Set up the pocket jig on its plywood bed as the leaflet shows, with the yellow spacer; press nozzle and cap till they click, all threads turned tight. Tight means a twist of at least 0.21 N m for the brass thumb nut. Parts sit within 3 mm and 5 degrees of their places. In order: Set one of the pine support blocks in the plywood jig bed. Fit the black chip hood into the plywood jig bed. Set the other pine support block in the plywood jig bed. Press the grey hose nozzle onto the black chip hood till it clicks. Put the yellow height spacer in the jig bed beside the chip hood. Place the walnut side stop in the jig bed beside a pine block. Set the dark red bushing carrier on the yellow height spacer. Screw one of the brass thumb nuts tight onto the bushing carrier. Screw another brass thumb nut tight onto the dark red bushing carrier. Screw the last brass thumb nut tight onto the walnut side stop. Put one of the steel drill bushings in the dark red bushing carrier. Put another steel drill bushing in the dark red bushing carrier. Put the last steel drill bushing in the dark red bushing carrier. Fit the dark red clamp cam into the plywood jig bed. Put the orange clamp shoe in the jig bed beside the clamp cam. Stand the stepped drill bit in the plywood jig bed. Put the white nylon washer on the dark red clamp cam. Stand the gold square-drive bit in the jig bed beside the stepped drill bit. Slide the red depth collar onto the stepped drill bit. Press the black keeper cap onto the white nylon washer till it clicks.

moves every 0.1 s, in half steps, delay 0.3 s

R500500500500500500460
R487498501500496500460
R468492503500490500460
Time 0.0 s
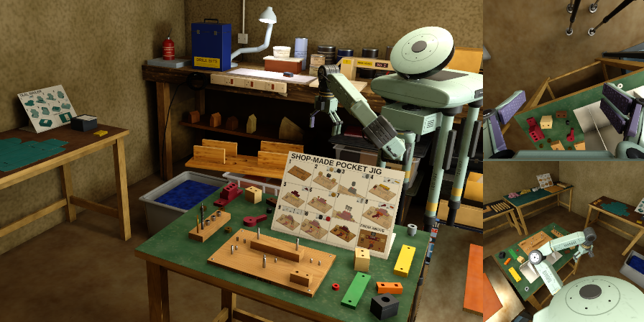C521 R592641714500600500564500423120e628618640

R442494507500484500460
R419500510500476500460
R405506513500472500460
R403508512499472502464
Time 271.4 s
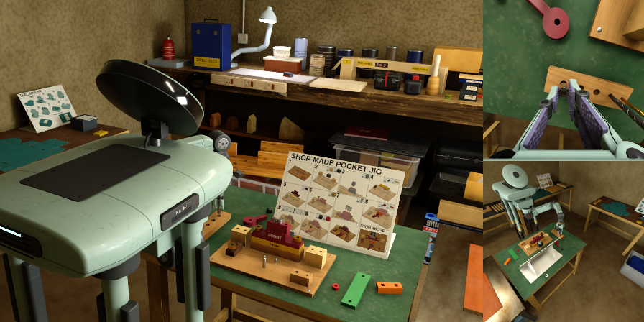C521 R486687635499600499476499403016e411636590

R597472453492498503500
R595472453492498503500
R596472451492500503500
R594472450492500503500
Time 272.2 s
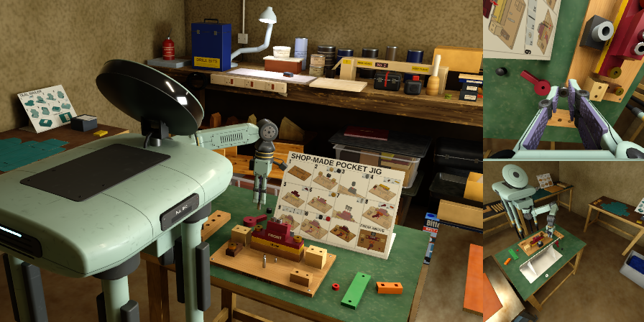C521 R528672614493599487477485404016e446627601

R538470403491500505500
R523474403491500505500
R513482412492498503500
R506498433493498501500
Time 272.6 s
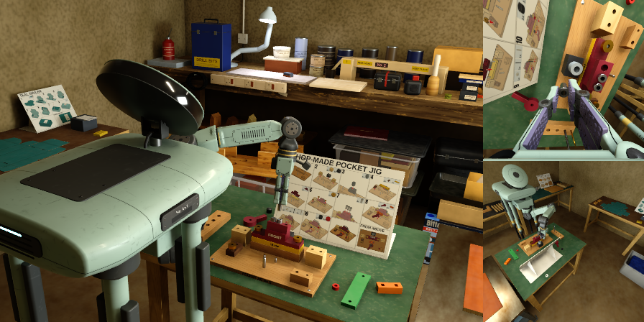C521 R540666599490598482477480405016e459622600

R496518463
R494522489
R496512500
hold
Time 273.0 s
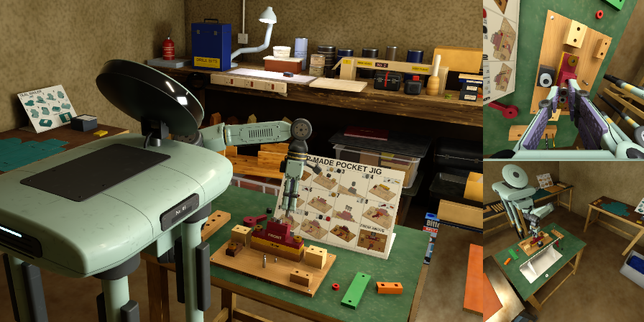C521 R543665581488597477479475406016e461621600

hold
R497504501498502499500
R496508500
R496508498497500501500
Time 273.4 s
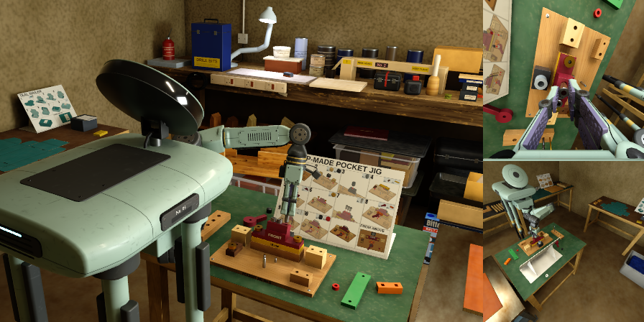C521 R542666581488597477479475406016e460622600

R498504499497500501500
R500502500
R500502500
R500504500
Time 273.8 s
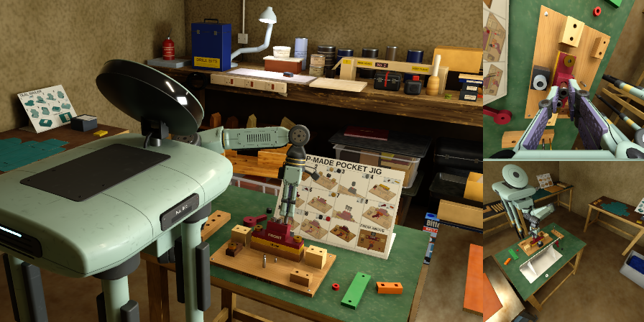C521 R541668581488596475478473406016e460623601

R498504499
R498504499
R499504497
R499506497
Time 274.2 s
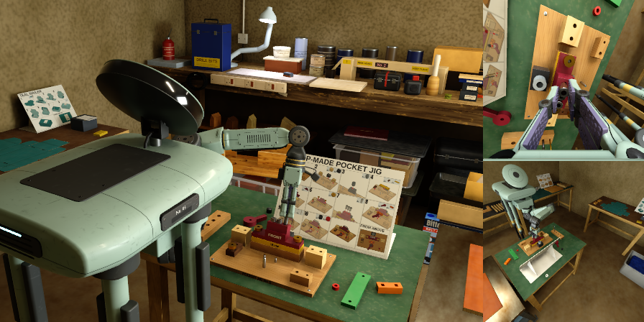C521 R541668581488596475478473406016e460623601

R498508499
hold
hold
hold
